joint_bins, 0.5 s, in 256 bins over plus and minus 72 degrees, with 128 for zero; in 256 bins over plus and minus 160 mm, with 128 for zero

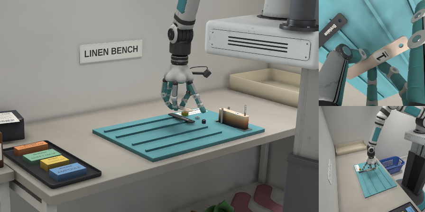R joints 23 59 100 1 21 -100, 525 -196 102, 0 0 -100, 24 97 0, 22, tips 0 -20 146, 97 -32 142, 11 16 146, -10 15 146, -95 -31 142. Torso joints 860. Camera -512 1264 596, 59 -77 -27, -79 -61 3

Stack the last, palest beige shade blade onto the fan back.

153 122 134 128 129 102 12 128 128 128 128 128 128 128 128 128 128 128 128 131 129 130 128
